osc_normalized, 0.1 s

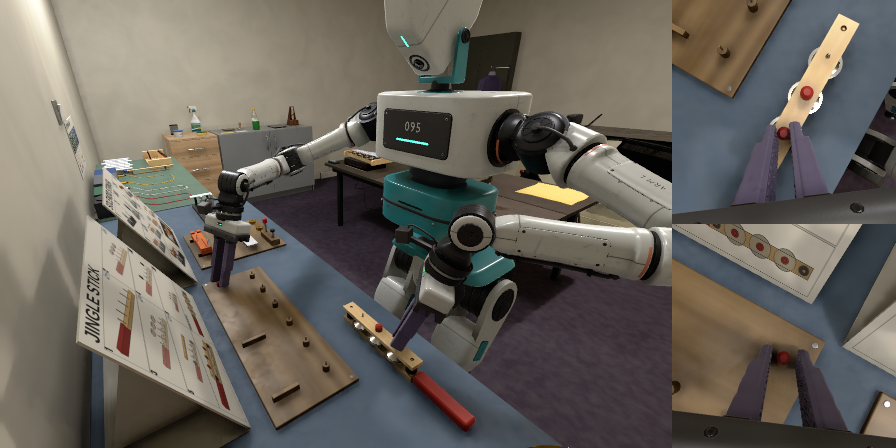R 573 -243 806, 31 12 -94, 35 -94 0, 27. L 359 209 838, 22 -28 -93, -79 -62 0, 14. Base. Camera 716 539 1283, -50 -76 -40, -83 56 -1

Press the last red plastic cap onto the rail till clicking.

[0.000, 0.000, 0.000, 0.000, 0.000, 0.000, 1.00, 0.001, -0.001, -0.017, 0.000, 0.000, 0.000, 1.00, 0.000, 0.000, 0.000]
